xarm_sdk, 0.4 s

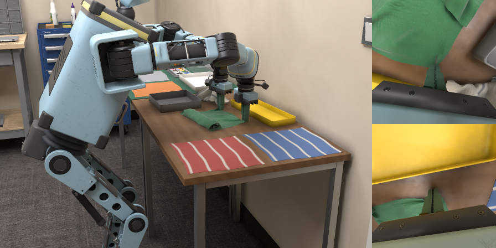R 590 -61 795, 1 0 -100, 15 -99 0, 2. L 551 118 795, 2 1 -100, -28 96 0, 2. Base. Camera -146 -1612 1381, 28 90 -34, 95 -30 -1
right.set_servo_cartesian([589.6, -60.5, 794.5, -179.9, -0.6, 8.8])
right.set_gripper_position(13)
left.set_servo_cartesian([551.1, 118.3, 795.0, 180.0, 1.1, -163.8])
left.set_gripper_position(13)
base.move(0.0, 0.0, 0.0)

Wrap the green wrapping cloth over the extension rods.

right.set_servo_cartesian([569.0, -65.1, 840.0, -180.0, -7.6, 12.6])
right.set_gripper_position(0)
left.set_servo_cartesian([531.1, 113.8, 842.1, 180.1, 8.6, -167.0])
left.set_gripper_position(0)
